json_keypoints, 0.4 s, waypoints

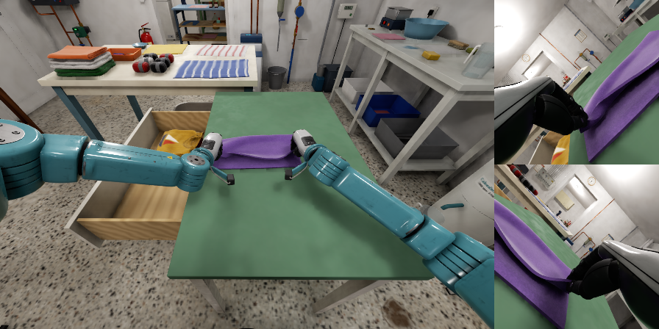R 667 -163 865, 53 0 -85, 84 11 53, 0, tips 14 40 124, 21 51 125, 5 50 125. L 651 99 865, 53 0 -85, -84 11 -52, 0, tips 15 -40 124, 21 -46 124, 7 -50 125. Base. Head 0 46. Camera 176 0 1296, 70 0 -72, 0 -100 0
{"right": {"points": [603.7, -163.0, 966.9, 658.9, -164.3, 859.8, 675.7, -162.2, 870.4], "thumb": [14.3, 39.9, 124.3], "index": [20.6, 50.7, 125.4], "middle": [5.2, 50.1, 125.1]}, "left": {"points": [587.3, 98.8, 967.0, 642.1, 99.8, 859.8, 659.0, 97.7, 870.3], "thumb": [14.8, -40.1, 124.1], "index": [21.4, -46.1, 124.2], "middle": [6.5, -49.6, 125.2]}, "base": [0.0, 0.0, 0.000], "head": [0.002, 0.800]}

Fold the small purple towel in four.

{"right": {"points": [601.6, -163.0, 966.1, 654.8, -164.3, 858.0, 671.8, -162.2, 868.2], "thumb": [19.2, 69.1, 110.0], "index": [19.2, 31.4, 115.9], "middle": [5.1, 40.2, 119.6]}, "left": {"points": [585.2, 98.8, 966.2, 638.0, 99.8, 858.0, 655.1, 97.7, 868.1], "thumb": [18.9, -67.2, 111.6], "index": [18.6, -30.1, 116.0], "middle": [5.3, -40.9, 119.8]}, "base": [0.1, 0.2, 0.000], "head": [-0.001, 0.800]}
